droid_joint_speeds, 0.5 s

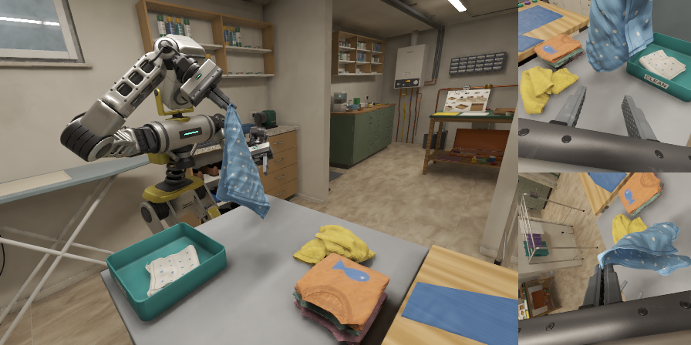R joints 103 47 -56 103 85 -91 -90, 491 -165 428, 64 32 -69, -31 -72 -62, 2. L joints 30 2 -22 120 42 -88 152, 457 -27 196, 44 -74 -51, -90 -38 -24, 53. Torso joints 340. Base. Camera 926 -660 460, -56 77 -31, 82 56 -7

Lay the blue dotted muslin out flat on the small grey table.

[0.00, 0.00, 0.00, 0.00, 0.00, 0.00, 0.00, 1.00, -0.01, -0.12, 0.17, -0.35, 0.59, 0.13, -0.31, 0.55, 0.000, 0.000, 0.000, 0.000]
